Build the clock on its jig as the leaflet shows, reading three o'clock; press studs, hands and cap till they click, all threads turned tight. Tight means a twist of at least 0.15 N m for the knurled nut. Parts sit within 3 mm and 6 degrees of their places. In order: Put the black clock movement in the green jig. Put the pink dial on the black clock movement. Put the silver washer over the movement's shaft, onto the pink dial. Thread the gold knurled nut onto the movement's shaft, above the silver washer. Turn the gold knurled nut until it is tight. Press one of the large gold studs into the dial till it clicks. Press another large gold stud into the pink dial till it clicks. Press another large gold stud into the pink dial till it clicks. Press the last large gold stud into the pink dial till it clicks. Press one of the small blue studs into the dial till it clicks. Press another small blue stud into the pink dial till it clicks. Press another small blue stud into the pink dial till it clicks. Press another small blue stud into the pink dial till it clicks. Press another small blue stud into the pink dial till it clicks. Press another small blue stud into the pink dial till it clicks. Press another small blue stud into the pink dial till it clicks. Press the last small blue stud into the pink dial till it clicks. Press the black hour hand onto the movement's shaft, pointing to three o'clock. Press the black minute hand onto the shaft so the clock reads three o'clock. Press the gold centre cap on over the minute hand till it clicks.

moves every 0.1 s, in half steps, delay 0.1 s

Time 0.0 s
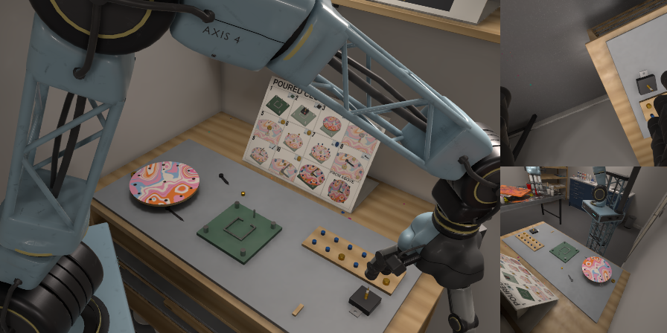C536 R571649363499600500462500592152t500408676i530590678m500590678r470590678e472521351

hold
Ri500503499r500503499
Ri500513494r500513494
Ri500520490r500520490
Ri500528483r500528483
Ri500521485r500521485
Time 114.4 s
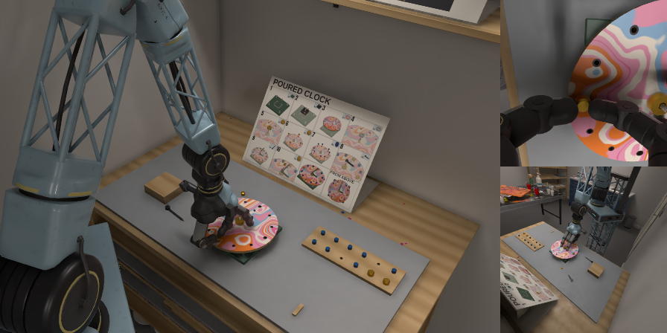C536 R484713462507600507563490577010t500482657i530595676m500515661r470595676e452535428

Rt500496500i500512494m500504499r500512494
Ri500520489m500504499r500519490
Ri500520488m500503499r500519489
Ri500516489r500513491
R500498500i500511491
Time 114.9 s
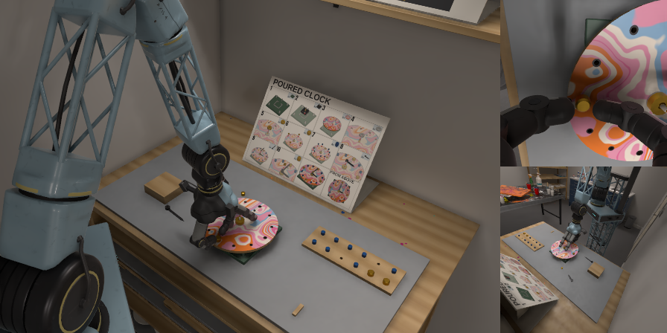C536 R484713462507600507563490577018t500479657i530612667m500520660r470612667e452535428

R500486500i500508494r500505496
R506474499i500505496r500505496
R529472493500496500500r500505496
R555480486499492502500r500505495e522492478
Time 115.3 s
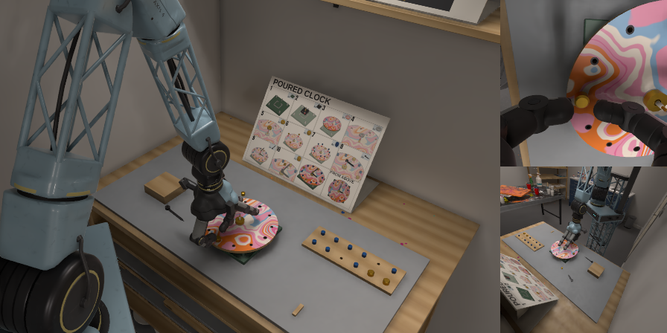C536 R484710462507599507563490577018t500478657i530624658m500520660r470619662e450534426

R584490482499488502500r500504496e546502482
R599496478500486500500r500504496e563508482
R609498474500484500500e575510478
R612500474500482500500e576512476
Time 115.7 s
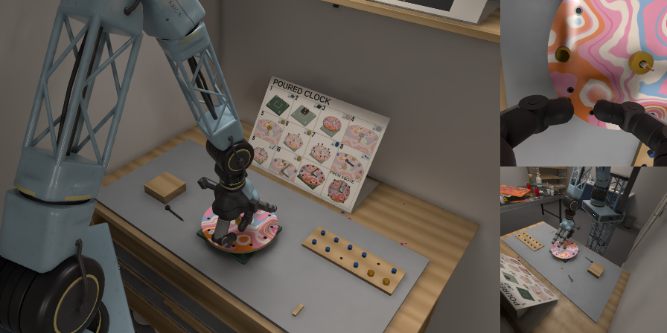C536 R499708459506600507557491582019t500478657i530625657m500520660r470620661e458533422

R612500474500482500500
R610500473500484500500
R610498475500484500500
R612500474501484498500
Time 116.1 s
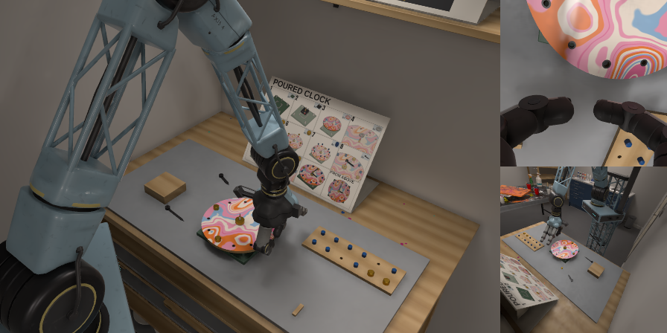C536 R522707454504600508546491588019t500478657i530625657m500520660r470621661e474536417

R610500475501484498500
R609500474501484498500
R609500474500484500500
R609500474500484500500
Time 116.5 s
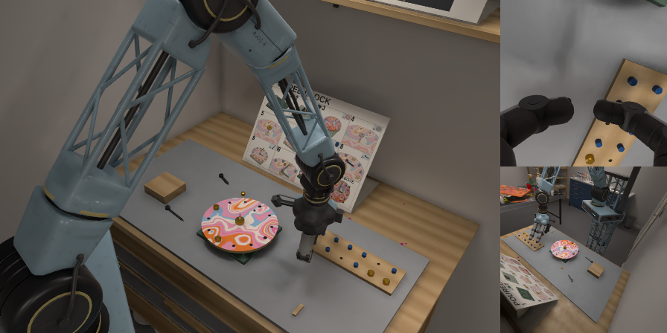C536 R545707449503600509535491593019t500478657i530625657m500520660r470621661e488541412

R612502474501484498500e559534480
R609506474501484498500
R599518478501484498500
R587532481501486498500
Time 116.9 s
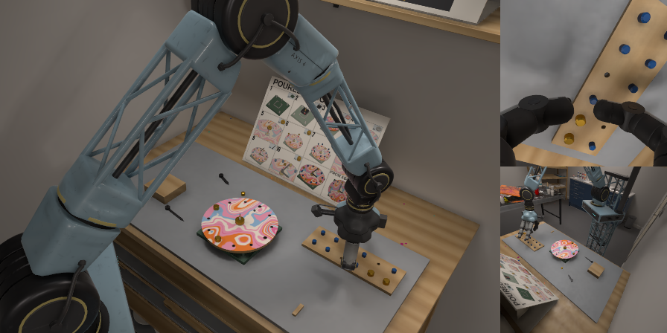C536 R568708443502600509524491597019t500478657i530625657m500520660r470621661e501548407

R558540486501492498500
R527536492
R506522499
R502506501501500498500
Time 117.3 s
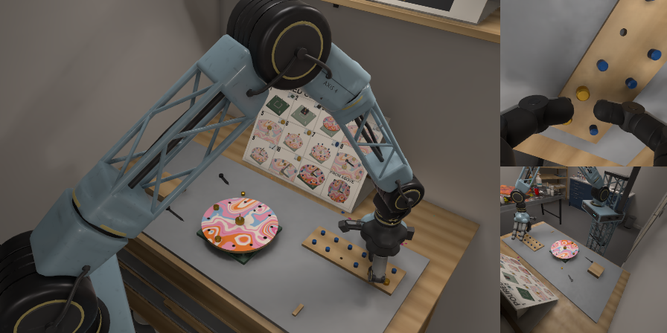C536 R581715440501600509517491598019t500478657i530625657m500520660r470621661e511557405

hold
R500500500
R497502501
R499512502
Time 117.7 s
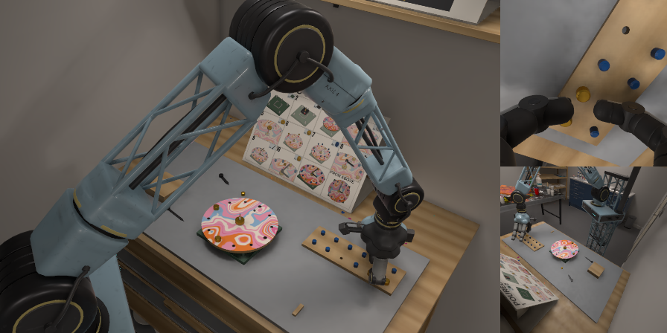C536 R581716441502600510517490598019t500478657i530625657m500520660r470621661e512558405

R499520502
R499522502
R500518500
hold
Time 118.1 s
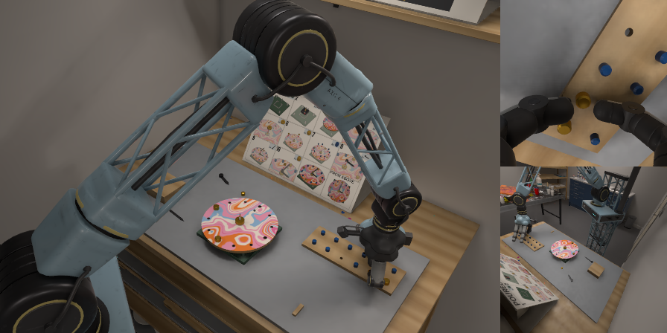C536 R581720441502600510517490598019t500478657i530625657m500520660r470621661e513560406

hold
hold
hold
Rt500503501m500496500r500504496
Rt500505501m500495500
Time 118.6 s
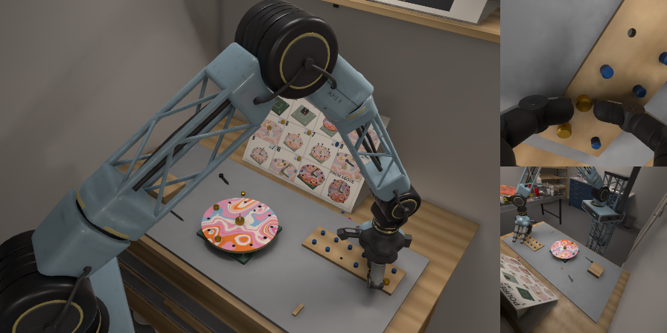C536 R581721441502600510517490598018t500478657i530625657m500520660r470621661e514560406

Rm500495500
Rt500504500m500495500
Rt500504500m500495500
Rt500500499m500497498
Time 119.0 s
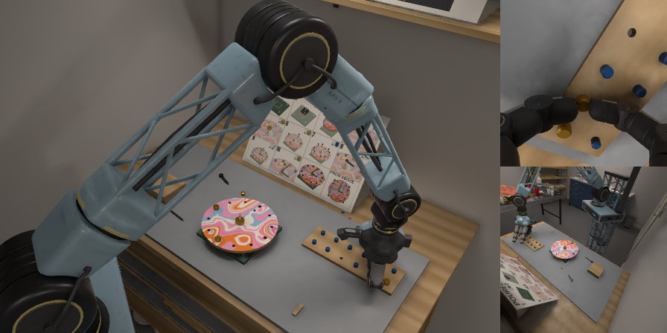C536 R581721441502600510517490598009t500482659i530625657m500515661r470620661e514560406

Rt500505496i500497503m500490494r500502498
Rt500509493i500493506m500483489r500498502
R500494500t500511493i500491508m500481488r500495504
R500478500500498500500t500512493i500492506m500480488r500493505
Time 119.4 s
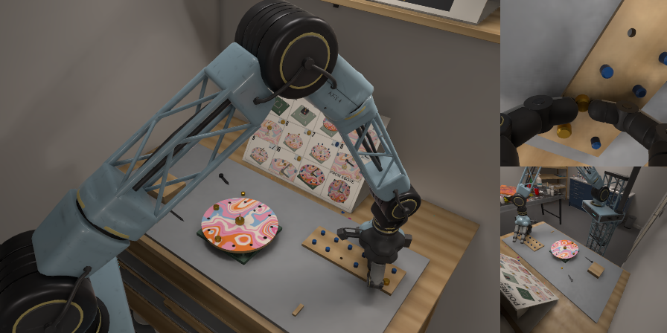C536 R581721441502600510517490598009t500482658i530620661m500515660r470617663e514560406

R493458503500496500500i500492506r500493505
R484440506500492500500i500494505r500493505
R462436513500484500500r500493504
R437440523497472501500
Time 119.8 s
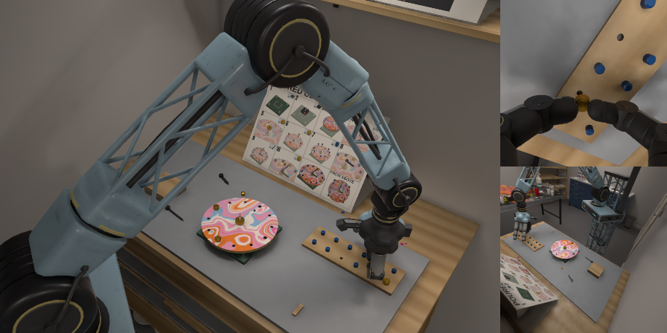C536 R579711442502599510513490599009t500482659i530609670m500514660r470609669e510556404

R417454531497462501500t500513492i500498501r500497502e446454502
R405470537497456501500i500496502r500495503
R401486537499456502500i500495503
R399494536499456502500i500495503r500498501
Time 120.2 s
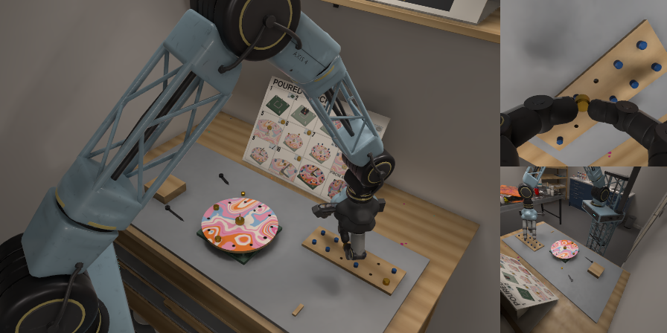C536 R561703448499600509485491599009t500482659i530606671m500514660r470603673e500546403

R399498536499454502500i500495503r500499500
R399500539499452502500
R401502537499454502500i500498501r500498501
R399500536501454503500r500496502
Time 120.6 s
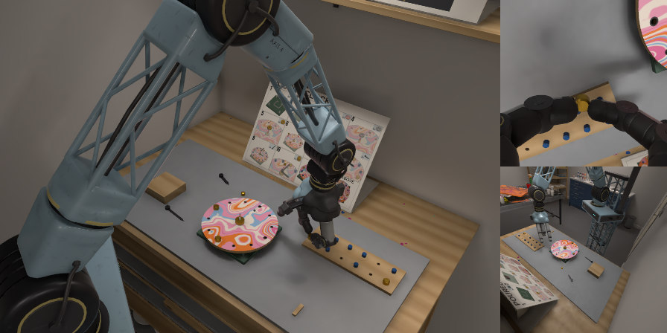C536 R540703456496600507454492588009t500482659i530601674m500514660r470601674e493541404

R401500537501456503500
R407502534501458503500
R423510528501466503500
R449520519501476503500
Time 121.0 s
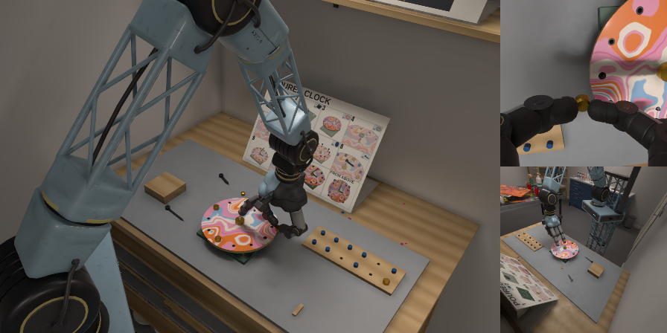C536 R520703463493600506429491570009t500482659i530600675m500514660r470597676e488538406

R472528510502488501500e508514520
R491536503502496501500e514518522
R497528501
R500514500
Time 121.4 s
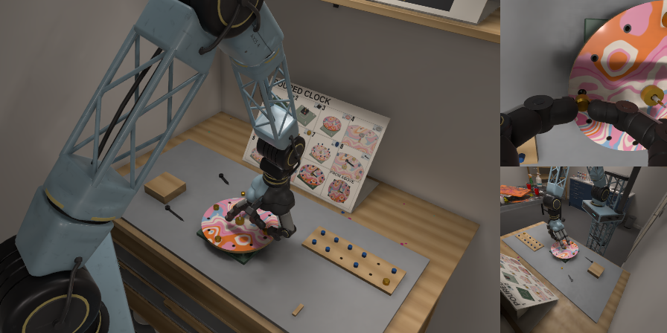C536 R515709465492599506423490564009t500482659i530600674m500514660r470597676e488540410

hold
hold
hold
R500504500
R498506499
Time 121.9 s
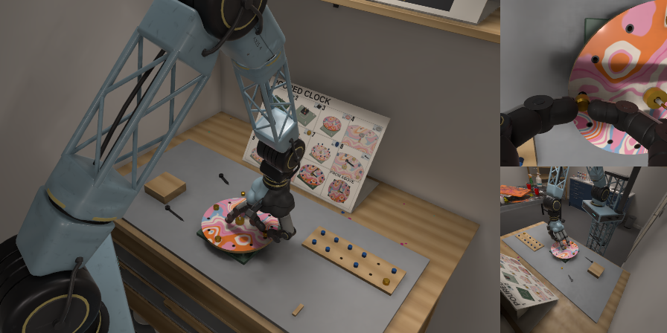C536 R515710465492599506424490564009t500482659i530600674m500514660r470597676e489541411

R499510502
R500510500
R500508500
hold
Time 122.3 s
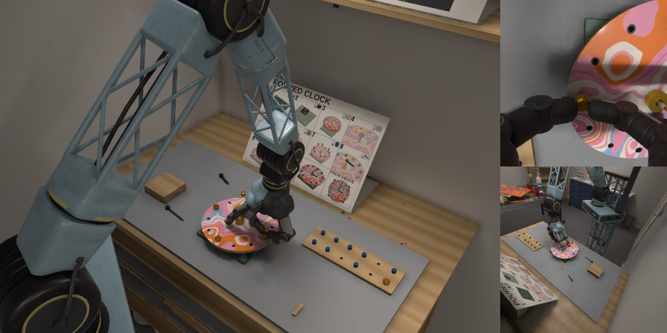C536 R515712465492599506424490564009t500482659i530600674m500514660r470597676e490543412

hold
R500506500
R497512501
R497518501
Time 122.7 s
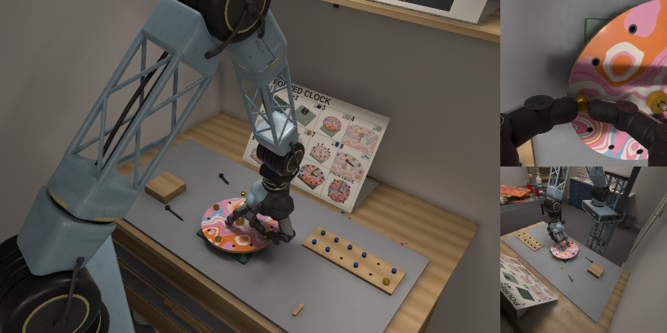C536 R515713465492599506424490564009t500482659i530600674m500514661r470597676e491543412

R498520499
R500520500
R497516501
R497506501
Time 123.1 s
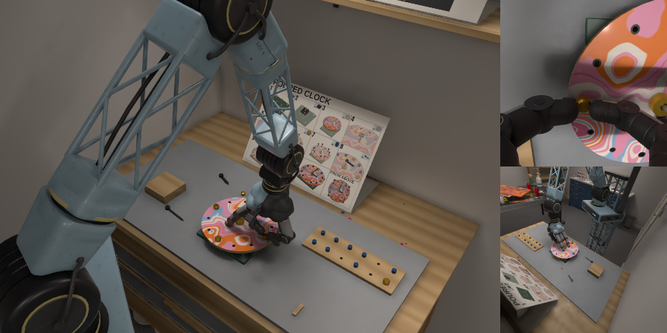C536 R515714465492599506424490564009t500483657i530600674m500516660r470597676e491544412

R497498501
R497496501
hold
hold
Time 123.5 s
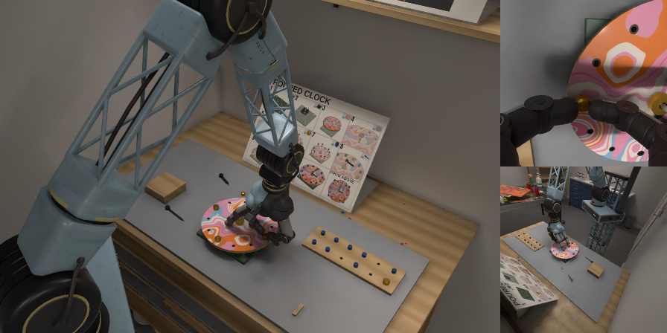C536 R515713465492599506424490564009t500483658i530600674m500515661r470597676e491543412

hold
Rt500506496m500489494
Rt500500499m500499500
Rt500499500m500501500
Rt500499500
Rt500499500m500502500
Rt500498500m500502500
Rt500496500i500502499m500505500r500502499
Rt500497500i500513492r500514492
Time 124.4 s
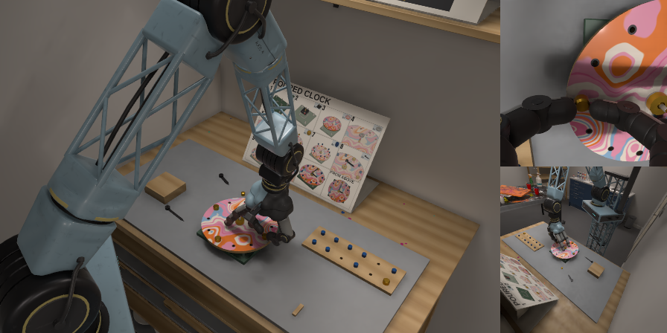C536 R515713465492599506424490564012t500480658i530600674m500516661r470597676e491543412

Ri500514491m500503499r500517490
Ri500513491r500516490
R501494498i500512491r500514490
R501480498i500510492r500511491
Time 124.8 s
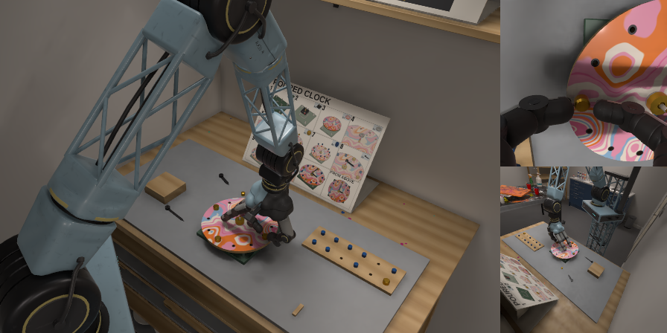C536 R515713465492599506424490564018t500478658i530615665m500520660r470615665e491543412

R512472496i500507494
R531474487500498500500i500503497r500504496
R554484476500496500500i500503497
R580492467500496500500i500504496
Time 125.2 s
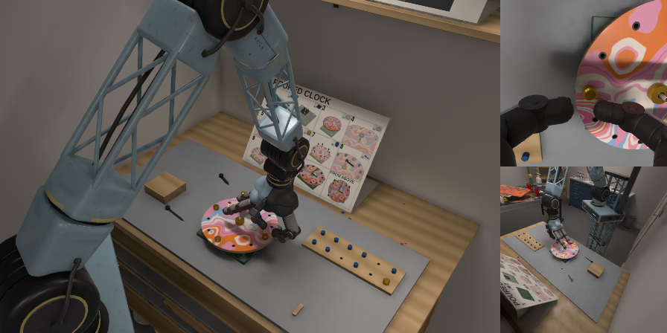C536 R519708463492599506423490563019t500478658i530621660m500520660r470623658e490541409

R592498460500496500500
R598500458500496500500
R598500458500494500500i500503497
R597500459e541522475
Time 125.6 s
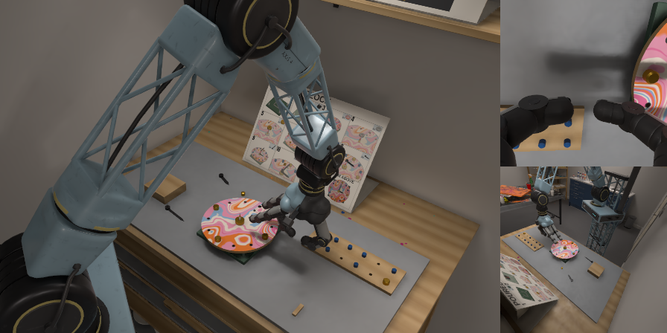C536 R538707455491599506421490560019t500478658i530621660m500520660r470624657e498543401

R597502459498496499500
R597500459498496499500i500503497
R596500458500494500500
R598500458501494498500i500503497
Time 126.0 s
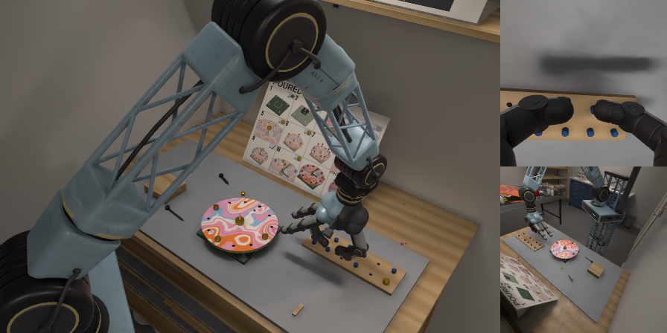C536 R558708447491599505419490558019t500478658i530620662m500520660r470624657e507549396

R597502459501496498500i500503497
R596504461498496499500i500503497
R592514460498496499500i500506494
R581528465500496500500
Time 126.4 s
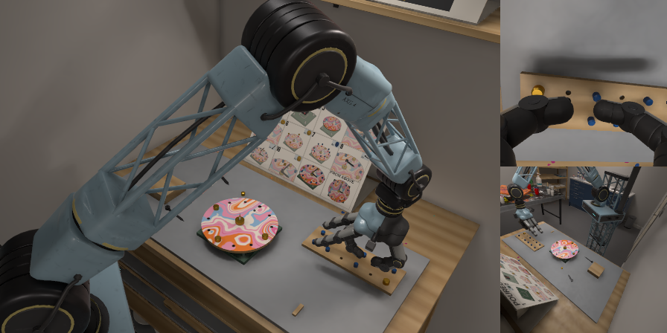C536 R578708439490599505417489554019t500478658i530617663m500520660r470624657e517556389

R561536474501498498500
R535538487
R512528496
hold
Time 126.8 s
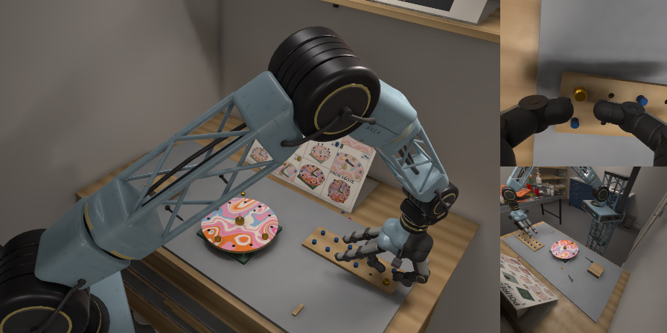C536 R589716434490599505416489553019t500478658i530619662m500520660r470624657e526566387

R500502500
hold
hold
R500510500500498500500
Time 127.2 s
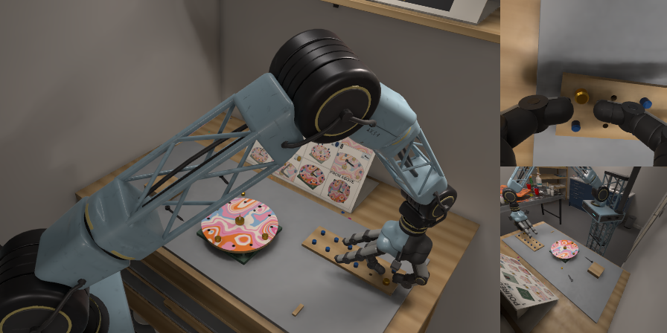C536 R589716434491599505416490553019t500478658i530619662m500520660r470624657e525566387

R500520500
R500524500
R500518500
R500510500
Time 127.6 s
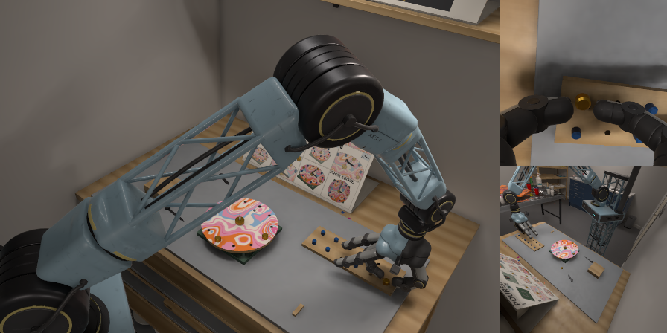C536 R589720434491599505416489552019t500478658i530619662m500520660r470624657e527568387

hold
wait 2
Rt500504500m500496500
Rt500505500m500495500
Rm500495500
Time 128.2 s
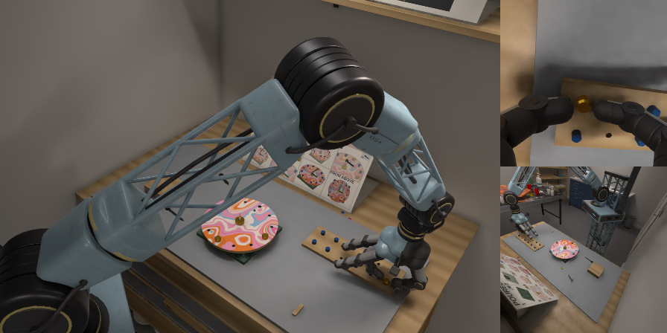C536 R589721434491599505416490552015t500479658i530619662m500518660r470624657e527569387

Rt500504500m500495500
Rt500503500m500495500
Rt500500499m500497498
Rt500504496i500503498m500490493r500495504
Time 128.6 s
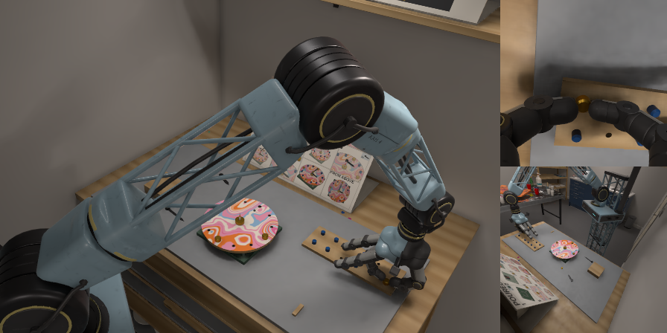C536 R589721434491599505416490552009t500482658i530619662m500515661r470624657e527568387

Rt500509494i500499501m500483489r500493506
R500492500t500511493i500495504m500482489r500492506
R500476500t500512493i500492506m500481489r500492506
R494454506500496500500i500492506r500492506e477470502
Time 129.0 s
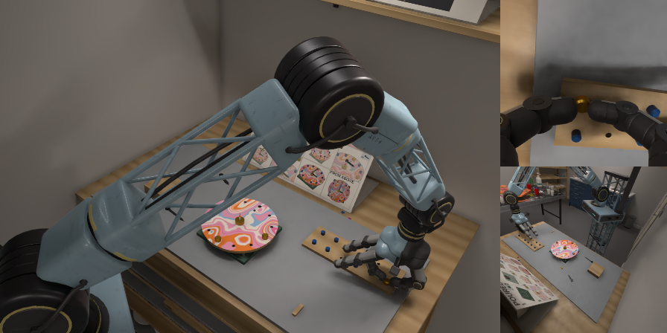C536 R589720434491599505416490552009t500482658i530618663m500514660r470618662e527568387

R484434513500492500500i500494504r500492505
R464428529498482499500i500494504r500492505
R443434546498470499500i500495503r500492505
R423452561498460499500i500495503m500482490r500492505
